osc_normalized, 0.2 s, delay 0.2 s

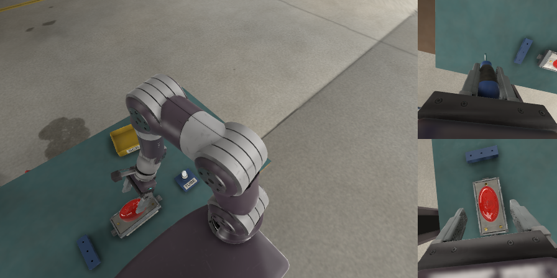R 353 -9 142, 1 57 -82, 100 0 1, 85. L 330 399 258, 4 -3 -100, 10 -99 4, 30. Base. Camera -3 -46 851, 43 -38 -82, -66 -75 0

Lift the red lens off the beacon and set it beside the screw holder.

[0.000, 0.000, 0.000, 0.000, 0.000, 0.000, -0.81, -0.004, 0.044, -0.002, 0.006, 0.004, 0.047, 0.56, 0.000, 0.000, 0.000]
